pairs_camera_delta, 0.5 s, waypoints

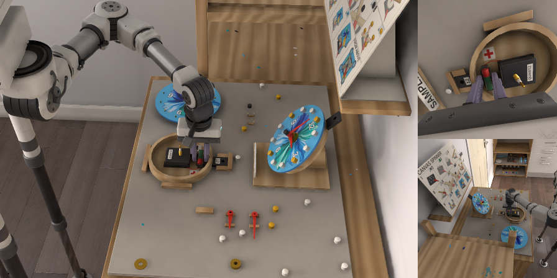R -23 47 1461, 2 72 70, -100 -4 6, 21. Base. Camera 1089, -1 -72 -70

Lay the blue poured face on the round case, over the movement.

position x=-8 y=-42 z=-5 rotation rx=-1.9 ry=-6.6 rz=-8.0 grip=+9
